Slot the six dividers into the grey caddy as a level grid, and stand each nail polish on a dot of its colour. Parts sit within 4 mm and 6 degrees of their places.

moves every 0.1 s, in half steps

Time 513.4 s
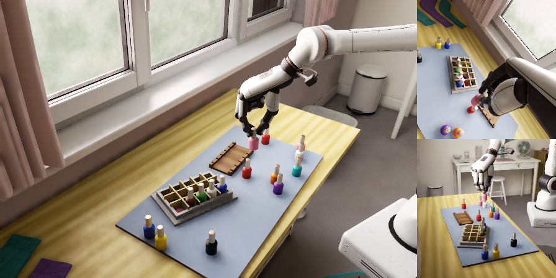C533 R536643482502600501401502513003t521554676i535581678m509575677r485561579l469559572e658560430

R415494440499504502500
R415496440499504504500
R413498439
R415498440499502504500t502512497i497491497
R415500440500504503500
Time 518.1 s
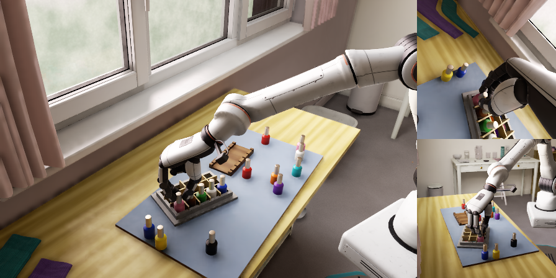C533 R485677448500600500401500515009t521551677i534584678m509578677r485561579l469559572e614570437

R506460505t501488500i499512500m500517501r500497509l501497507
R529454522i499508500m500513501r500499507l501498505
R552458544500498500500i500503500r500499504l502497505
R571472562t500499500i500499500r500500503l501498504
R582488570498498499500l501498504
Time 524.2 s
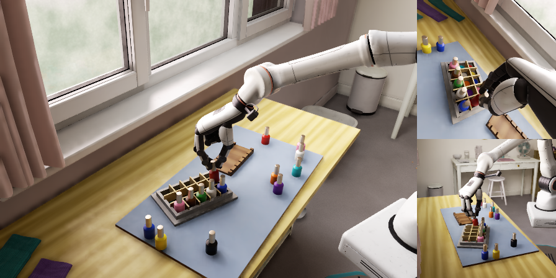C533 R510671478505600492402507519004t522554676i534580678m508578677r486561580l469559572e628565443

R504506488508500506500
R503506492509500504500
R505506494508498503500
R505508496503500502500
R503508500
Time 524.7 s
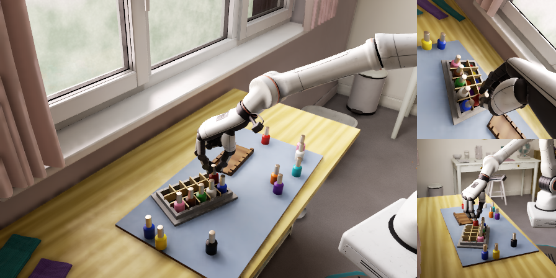C533 R510673477501600499402501519004t522554676i533580678m508578677r486561579l469559572e631564441

R503510500502500501500t500511497i498491497
R503510500
R503510500
R503508500
hold
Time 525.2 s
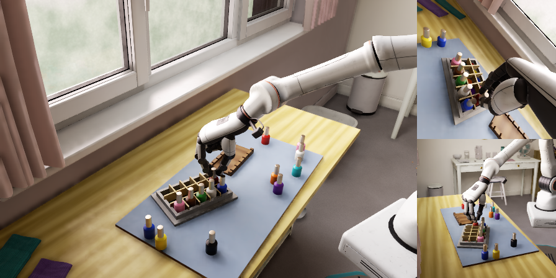C533 R510677476501600500402501519004t521554676i533580678m508578677r486561579l469559572e630564442

R503500500
hold
hold
R502498501500498500500t500506498i499495498m500498499
R502498501500496500500t501500500i500499500m500499500
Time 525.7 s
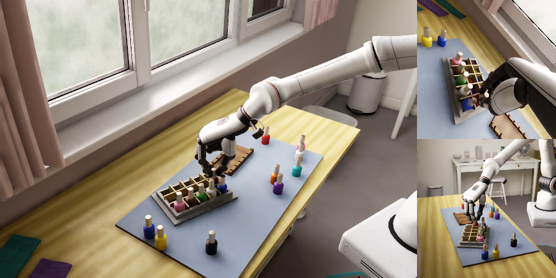C533 R510677476501600500402501519004t521554676i533580678m508578677r486561579l469559572e630564442

R503498500500494503500t500499500i500501500m500501500
R503498500500494503500t500499500i500502500m500502500
R502496501500496500500t499498500i500502500m500503500
R502492501t500497500i500502500m500503500
R503478500t500491500i500509500m500511500r500500504l500498504
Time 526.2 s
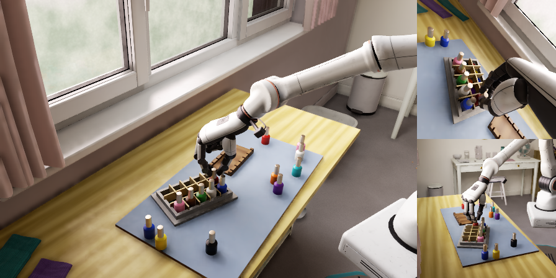C533 R510676477501600500401501515011t521550677i534583678m508581677r486561579l469559572e630564442

R508464499t500489500i500511500m500513500r500498505l500498505
R528456499500494500500i500508500r500497510l501498508
R557460498500488500500l501499506
R582470497500484500500r500500505l500500504
R600486498500480500500r500500503l500500502
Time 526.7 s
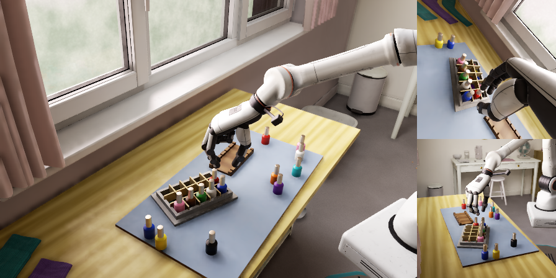C533 R521667476500600500400500508033t521539677i534593678m508594678r486558590l469556581e642562438

R605496497498478499500r500500503l501500502
R605500497498476499500
R604502499500476497500r500499502l501499502
R604504499500478497500
R591510499500482497500
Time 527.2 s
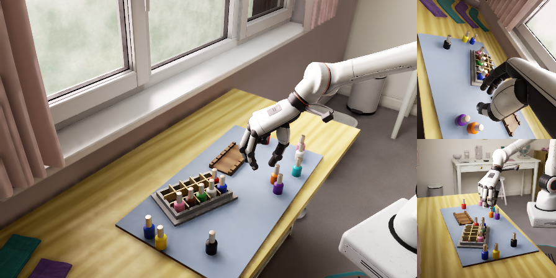C533 R549666476498600501401499487033t521539677i534593678m508594678r486557594l470556584e659560429

R574514498498484496500
R551518499498488496500
R530518500
R513512500
R504504501500498497500
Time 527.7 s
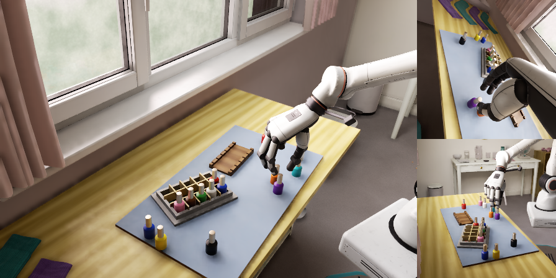C533 R561670475499600500402499479033t521539677i534593678m508594678r486557594l470555584e663561425

hold
hold
R502514501t500503500i500497500m500498500
R502530501t500505500i500494500m500496500
R502536501t500505500
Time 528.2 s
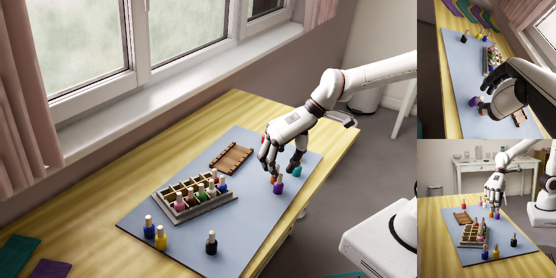C533 R561674475500600500403500478028t521542677i534590678m508592678r486557594l470555584e661561427

R502532501t500504500i500494500m501496500
R502522501500500500500t500504500i500494500m501496500
R503510500t500504500i500494500m500496500
Rt500504500i500494500m500496500
Rt500504500i500494500m500496500
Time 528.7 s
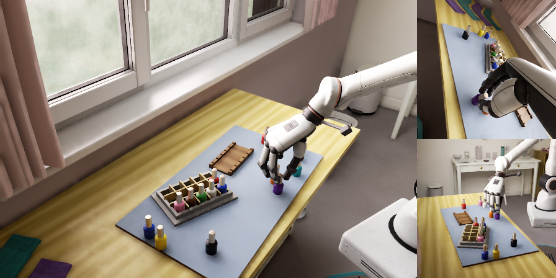C533 R561679475500600500403500478014t522548677i534581678m509586678r486557594l470555584e658560429

Rt500504500i500494499m500496500
R500500500t500502500i499498499m500496500
Rt500500499m500495500
Rt500499500m500495500
Rt500501500m500501500
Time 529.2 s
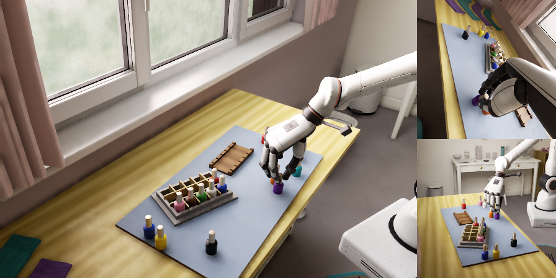C533 R561679475500600500403500478009t521549677i533578678m509579678r486557594l470555584e658560429

Rt501508498i500498499m500500499r500500499l500500499
Rt501512497i499496499m500498499r500500496l501500496
Rm499496498l501501496
Ri499495499r500500496l501501496
Rm499495498r500500496l501501496
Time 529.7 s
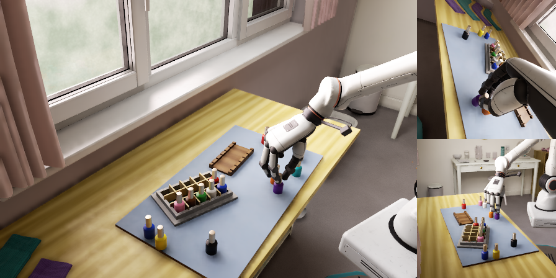C533 R561679475500600500403500478006t521552676i533578678m508580677r486557590l470556580e658560429

Ri499495498r500500496
Rt501510497i499494498m500495498r500501496l500501497
Rr500501496l500501497
Rr500501496l500501497
Rt501511497r499501496l500501497
